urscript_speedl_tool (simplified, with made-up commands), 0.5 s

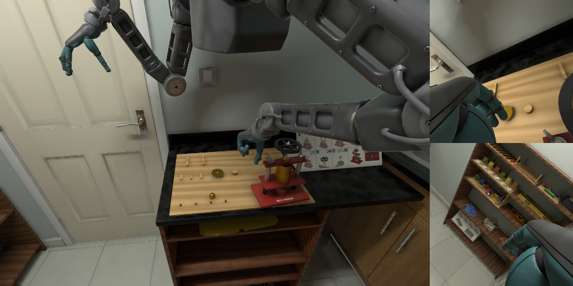R -426 124 694, 0 100 0, -94 0 -34, 96, tips 15 -12 123, 21 106 124, 4 106 125, -13 107 122. L 120 406 579, 1 100 0, 50 -1 -87, 45, tips 15 -18 124, 24 -78 126, 6 -76 125, -10 -40 66. Base. Camera 1465, -1 51 86, 100 2 0

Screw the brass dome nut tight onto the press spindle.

right: speedl(in_tool([0.000, 0.000, 0.000, 0.00, 0.00, 0.00]), a=5)
right: rq_move(0)
right: set_thumb([0.000, 0.000, 0.000])
right: set_index([0.000, 0.000, 0.000])
right: set_middle([0.000, 0.000, 0.000])
right: set_ring([0.000, 0.000, 0.000])
left: speedl(in_tool([-0.146, -0.076, 0.161, 0.00, 0.00, -0.21]), a=5)
left: rq_move(153)
left: set_thumb([0.000, -0.005, -0.001])
left: set_index([0.000, 0.006, -0.001])
left: set_middle([0.000, 0.003, -0.001])
left: set_ring([0.000, 0.000, 0.002])
set_base([0.000, 0.000, 0.000])
